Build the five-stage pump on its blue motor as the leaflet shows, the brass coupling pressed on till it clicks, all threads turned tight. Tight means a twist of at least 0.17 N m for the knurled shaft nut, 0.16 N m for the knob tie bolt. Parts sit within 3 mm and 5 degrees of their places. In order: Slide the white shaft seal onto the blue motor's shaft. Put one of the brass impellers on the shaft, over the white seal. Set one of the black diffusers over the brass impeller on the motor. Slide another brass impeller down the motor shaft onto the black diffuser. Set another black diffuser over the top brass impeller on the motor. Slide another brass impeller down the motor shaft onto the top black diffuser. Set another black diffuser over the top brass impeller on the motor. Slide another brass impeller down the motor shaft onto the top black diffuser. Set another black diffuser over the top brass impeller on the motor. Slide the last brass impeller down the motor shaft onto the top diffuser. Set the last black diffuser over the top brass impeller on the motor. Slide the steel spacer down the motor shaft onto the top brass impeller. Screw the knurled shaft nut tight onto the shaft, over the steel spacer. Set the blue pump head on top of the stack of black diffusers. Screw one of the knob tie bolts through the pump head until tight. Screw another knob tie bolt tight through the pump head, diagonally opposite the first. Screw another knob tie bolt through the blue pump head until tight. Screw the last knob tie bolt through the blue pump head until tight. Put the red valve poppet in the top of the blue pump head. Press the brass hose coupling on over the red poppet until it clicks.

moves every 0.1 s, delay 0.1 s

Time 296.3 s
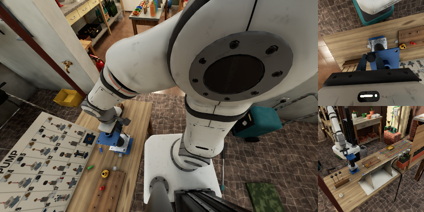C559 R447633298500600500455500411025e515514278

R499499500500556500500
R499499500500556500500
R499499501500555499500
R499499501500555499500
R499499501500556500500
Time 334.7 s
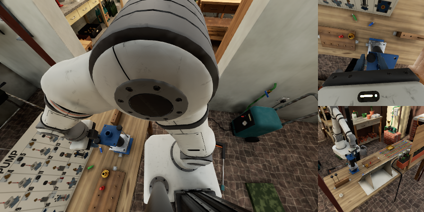C559 R424633281500600500489500599035e499518275

R500500500500456500500
R500500500500446500500
R500500500500445500500
R500499500500445500500
R500499500500445500500
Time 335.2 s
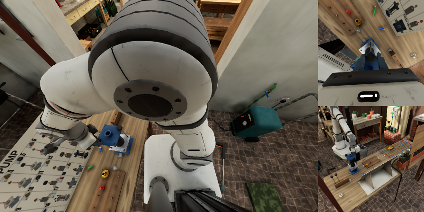C559 R424633281500600500413500549035e499518275

R500500500499445500500
R500500501499444500500
R500500501500444500500
R500500500500445500500
R500500499500445500500
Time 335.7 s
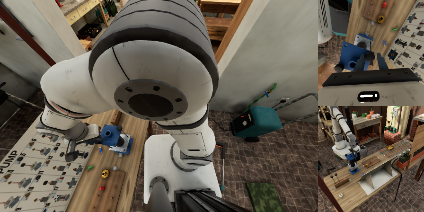C559 R424633281500600500414500450035e499518275

R500500500500445500500
R500500500499445500500
R500500500499444500500
R500500500500444500500
R500499500500445500500
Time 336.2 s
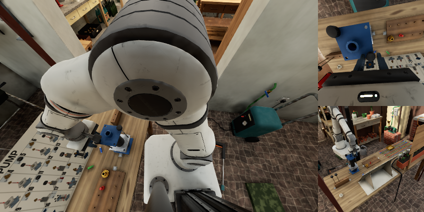C559 R424633281500600500500500400035e499518275

R500499500500445500500
R500500501500445500500
R500500500500445500500
R500500500500444500500
R500500500500444500500
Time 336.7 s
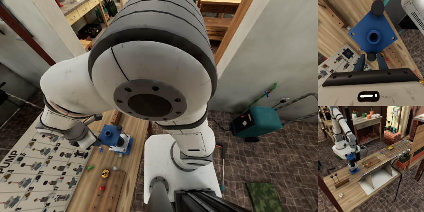C559 R424633281500600500587500450035e499518275

R500500500500445500500
R500500500499445500500
R500500500499445500500
R500500500500445500500
R500499500500444501500
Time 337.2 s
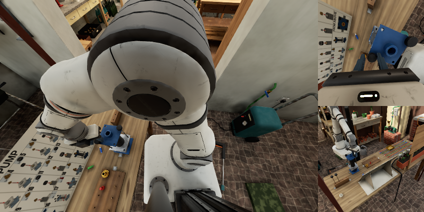C559 R424633281500600500587500549035e499518275

R500499500500444501500
R501500500500449500500
R500500500500468500500
R500500500
R500500500500498500500
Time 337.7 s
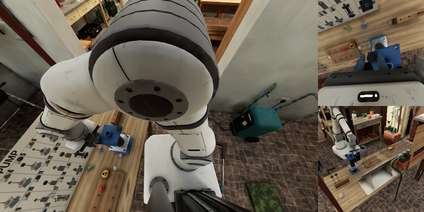C559 R424633281500600500534500594035e499518275

hold
R500500500
R500500500500501500465
hold
hold
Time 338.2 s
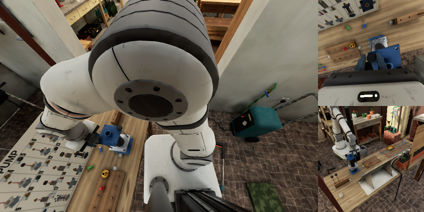C559 R424633281500600500534500594026e499518275

hold
R500500499499504500500
R500500499499523500500
R500500499500544500500
R500500499500554500500
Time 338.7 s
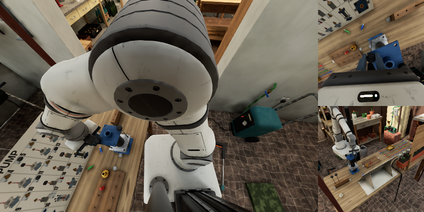C559 R424633281500600500563500578025e499518275

R499500499500555500500
R499500498500556500500
R498500498500556500500
R498500498500556500500
R497500498500556500500
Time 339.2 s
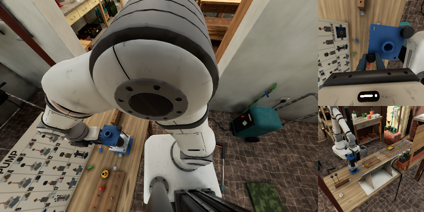C559 R424633282500600500599500485025e499518275

R497500498500556500500
R496500498500556500500
R496500498500556500500
R495500498500556500500
R495500499500556501500
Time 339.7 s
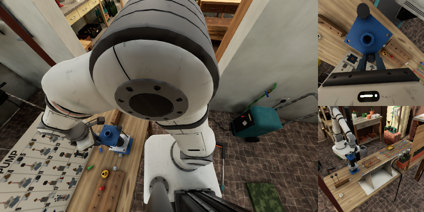C559 R425633281501600500537500407025e498518275

R495500499500556501500
R495500500501556501500
R495500500501556501500
R495500501501556501500
R495500501502556501500
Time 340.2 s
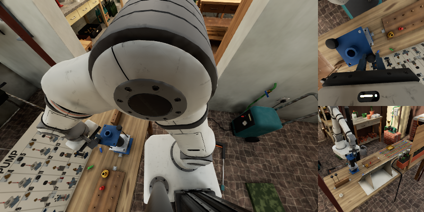C559 R425633281501600499438500421025e498518275

R495500502502556501500
R496500502502556501500
R496500502501556500500
R497500503501556500500
R497500503501556500500
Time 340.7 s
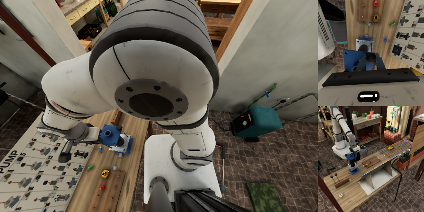C559 R424633281500600499401500514025e499518275

R498500503501556500500
R498500503501556499500
R499500502501556499500
R499500502501556499500
R499500502501552499500
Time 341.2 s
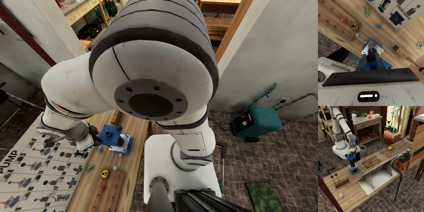C559 R424633281500600500463500593025e499518275

R500500501501533500500
R500499501500512500500
hold
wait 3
R500499500500500500510
hold
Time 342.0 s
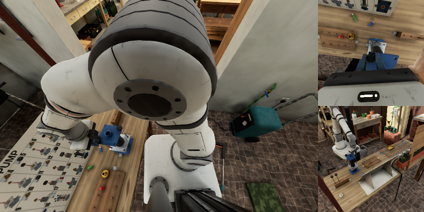C559 R424633281500600500491500600025e499518275

hold
R500500500
R500500500500487500500
R500500500500465500500
R500500500500450500500
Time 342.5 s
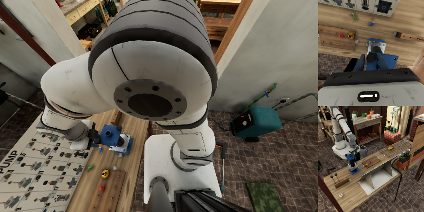C559 R424633281500600500477500597035e499518275

R500500500500445500500
R500500500500445500500
R500500500500445500500
R500500500500445500500
R500500500499445500500
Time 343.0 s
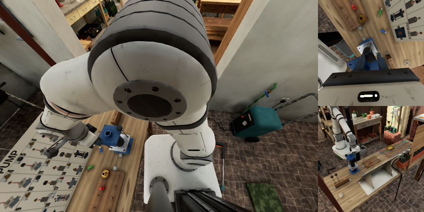C559 R424633281500600500405500530035e499518275

R500500500499444500500
R500500501500444500500
R500500500500445500500
R500500500500445500500
R500500500500445500500
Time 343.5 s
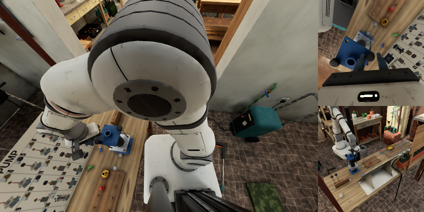C559 R424633281500600500426500433035e499518275

R500499500500445500500
R500499500500444500500
R500500500500444500500
R500500500500445500500
R500500500500445500500
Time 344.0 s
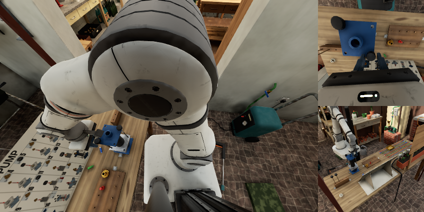C559 R424633281500600500511500401035e499518275

R500500500500445500500
R500500500500444500500
R500500500500444500500
R500500500500445500500
R500500500500445500500
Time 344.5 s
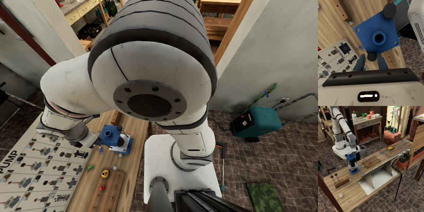C559 R424633281500600500595500469035e499518275

R500499500500445500500
R500499500500445500500
R500500500500444500500
R500500500500444500500
R500500500499445500500
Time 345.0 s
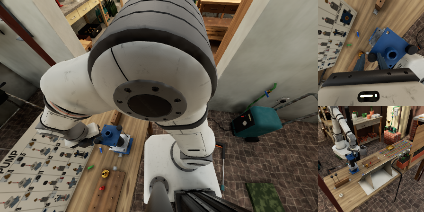C559 R424633281500600500574500567035e499518275

R501500500499457500500
R500500501500479500500
hold
hold
hold
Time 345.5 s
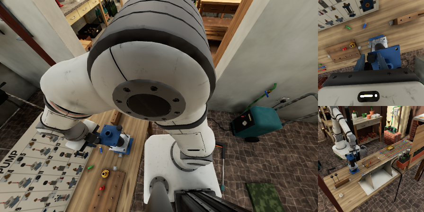C559 R424633281500600500534500594035e499518275

R500500500500500500465
hold
hold
hold
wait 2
R500499499500513500500
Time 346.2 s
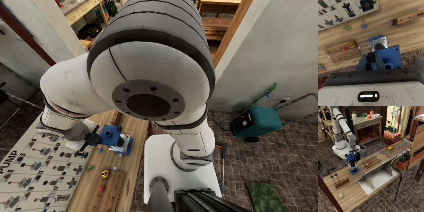C559 R424633282500600500534500594025e498518275

R500499499500535500500
R500499499500550500500
R500499498500555500500
R499499498500556500500
R499499497500557500500
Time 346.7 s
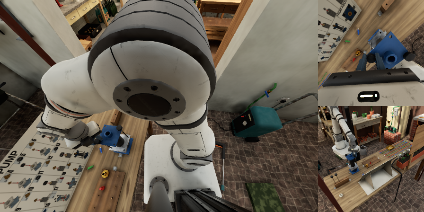C559 R424633282500600500583500555025e499518275

R498499497500557500500
R497500497500556500500
R497500497500556500500
R496499497500556500500
R495499497500556500500
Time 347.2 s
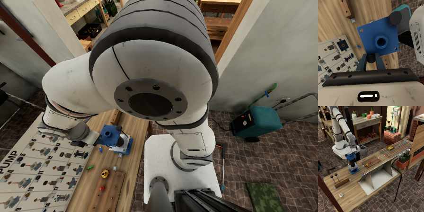C559 R425633282500600501584500446025e498518275

R494500497500556501500
R494500498500556502500
R493500499500556502500
R493500499500556502500
R493500500501556502500
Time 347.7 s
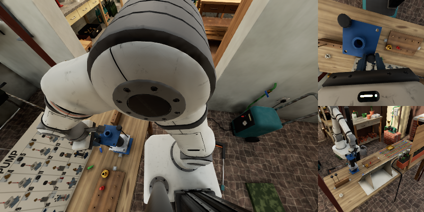C559 R425633281502600500496500400025e498518275

R493500501501556502500
R493500502502557502500
R494500502502557501500
R494500503502556501500
R495500503502556500500
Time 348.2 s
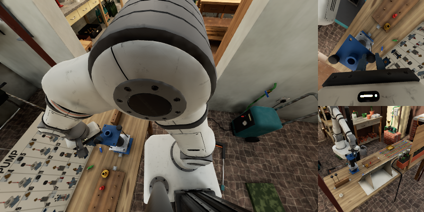C559 R424633281500600498411500454025e498518275

R495500504502556500500
R496499504502556500500
R497499504502556499500
R498499504501556499500
R498499504501555499500
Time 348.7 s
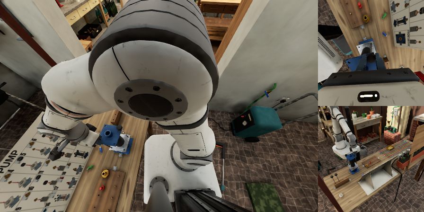C559 R424633281500600499416500554025e499518275

R499499503501556499500
R500499503501556500500
R500499502501544500500
R500499501500521500500
R500499501500506500500
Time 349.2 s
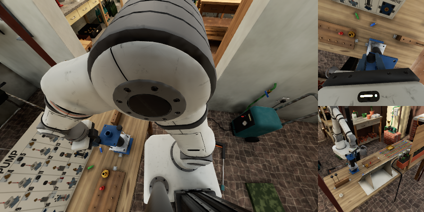C559 R424633281500600500489500599025e499518275

hold
hold
R500499501500500500510
hold
hold
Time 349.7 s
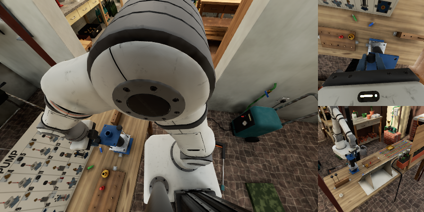C559 R424633281500600499491500600027e499518275

R501500500
R501500499500487500500
R500500500500465500500
R500500500500450500500
R500500500500445500500
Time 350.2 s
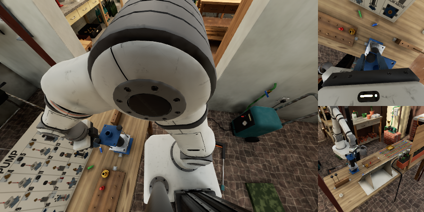C559 R424633281500600500449500586035e499518275

R500500500500445500500
R500500500500445500500
R500500500500444500500
R500500500500444500500
R500500500500445500500
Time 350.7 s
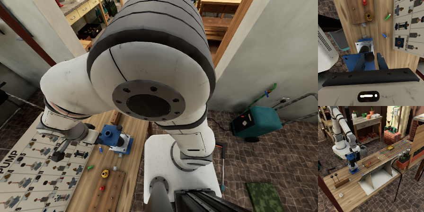C559 R424633281500600500400500499035e499518275

R500500500499445500500
R500500500499445500500
R500499500500445500500
R500499500500444500500
R500500500500444500500
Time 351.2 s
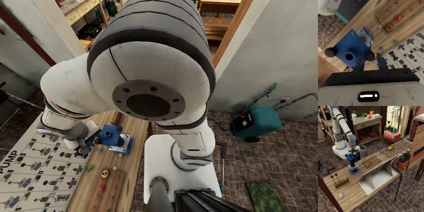C559 R424633281500600500450500413035e499518275

R500500500500445500500
R500500500500445500500
R500500500500445500500
R500500500500445500500
R500500500500445500500
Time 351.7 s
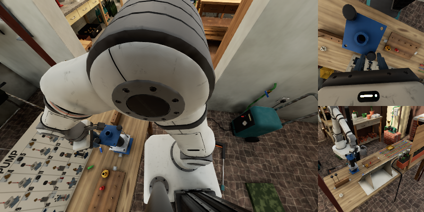C559 R424633281500600500550500413035e498518275

R500499500500444500500
R500499500500444500500
R500500500499445500500
R500500500499445500500
R500500501500445500500
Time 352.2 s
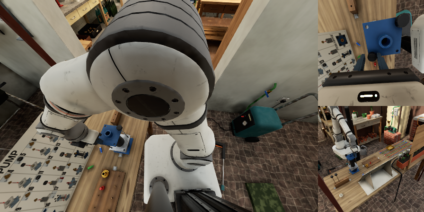C559 R424633281500600500600500499035e498518275

R500500500500444500500
R500500500500444500500
R500500500500445501500
R500500500499445501500
R500499500500457500500
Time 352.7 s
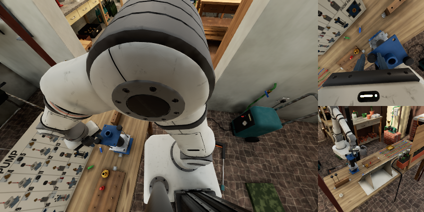C559 R424633281500600500551500586035e498518275

R500500500500479500500
hold
hold
hold
R500499500500500500465
hold
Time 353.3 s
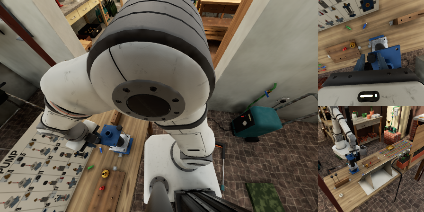C559 R424633281500600500534500594035e499518275

hold
hold
R499500499
hold
R499500499500513500500
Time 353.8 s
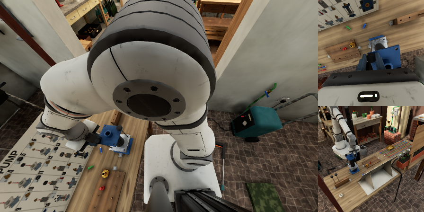C559 R424633281500600500534500594025e498518275

R499500499500535500500
R499500499500550500500
R499500498500555500500
R498500498500557500500
R498500497500557500500
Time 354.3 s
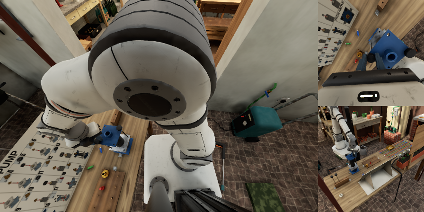C559 R424633282500600500593500536025e498518275

R497500497500556500500
R496500497500556500500
R496500497500556500500
R495500497500556500500
R494500497500556500500
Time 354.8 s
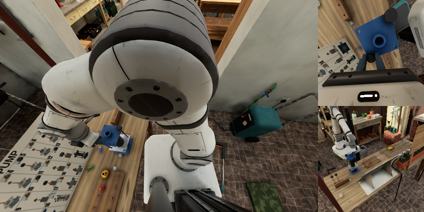C559 R424633282501600501578500438025e498518275

R494500498499556501500
R493500498499556502500
R493500499500557502500
R493500499500557502500
R492500500501556502500
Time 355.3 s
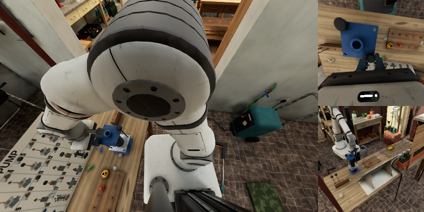C559 R425633281502600500496500400025e498518275

R492500501501556502500
R493500501501556502500
R493500502502556501500
R493500503502556501500
R494500503502556501500
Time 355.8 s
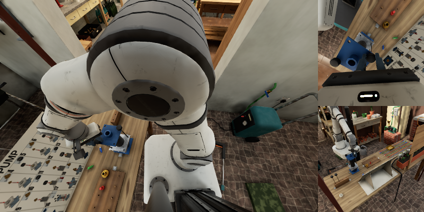C559 R424633281501600499412501453025e498518275

R495500503502556501500
R495500503502556501500
R496500504502556500500
R497500503502556500500
R497500503501556500500
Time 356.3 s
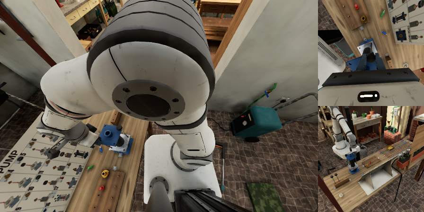C559 R424633281500600499421501562025e498518275

R498500503501556500500
R498500502501556500500
R499500502501544500500
R499500501501522500500
hold
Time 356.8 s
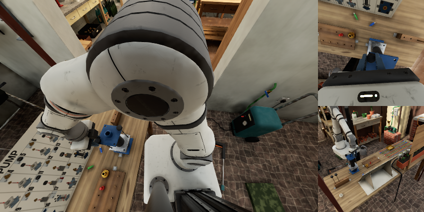C559 R424633281500600499491501600025e498518275

hold
R499500500501500500510
hold
hold
hold
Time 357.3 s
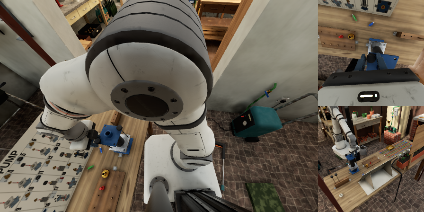C559 R423633281500600500491500600035e498518275

R500500501500496500500
R500500501500477500500
R500500500500457500500
R501500499500448500500
R501500500499447500500
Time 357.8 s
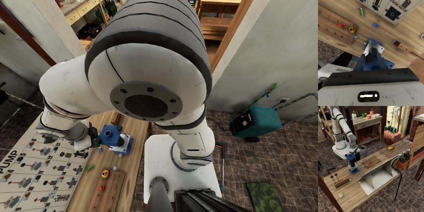C559 R424634281500600500441500581035e498518275

R500500501499446500500
R500500500500446500500
R500499500500446500500
R500499500499446500500
R500500500499446500500
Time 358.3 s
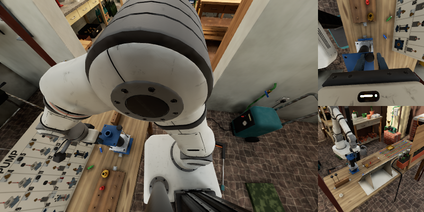C559 R424633281500600500400500493035e498518275

R500500500500446500500
R500500500500446500500
R500500500500450500500
R500500500500469500500
R500500500500489500500
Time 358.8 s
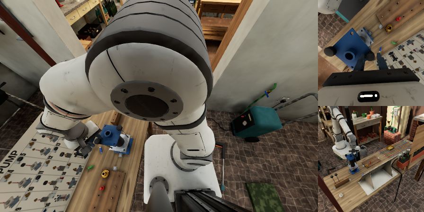C559 R424633281500600500441500419035e498518275

hold
hold
R500500500500500500465
hold
hold
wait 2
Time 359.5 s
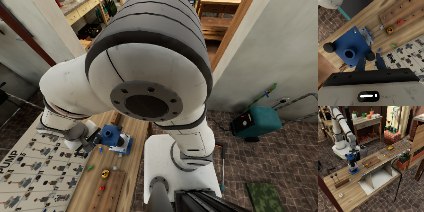C559 R424634281500600500443501418026e498519275

hold
R499499498499503501500
R499499498499520501500
R499499498500537500500
R498499498500545501500
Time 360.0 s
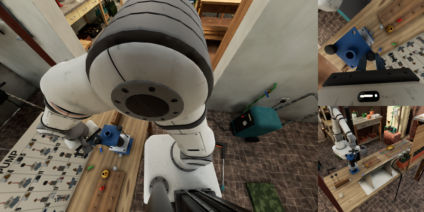C559 R424634282500600500428501431025e498519275

R498499498500547501500
R498499497500547501500
R497499497500548501500
R496499497500548501500
R496500498500549501500
